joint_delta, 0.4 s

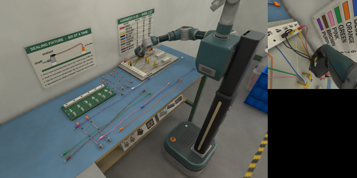R joints 78 11 -91 77 37 -81 55, 651 29 865, 6 -37 -93, 99 16 0, 0, tips 17 39 107, 19 50 108, 7 44 66, -10 41 59, -22 41 53. Torso joints 657. Base. Camera -260 967 1608, 55 -52 -65, -69 -72 -1

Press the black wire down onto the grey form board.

R511436508376502484488500t501504498i501496498m500500500r500500500l500500500 B500500500
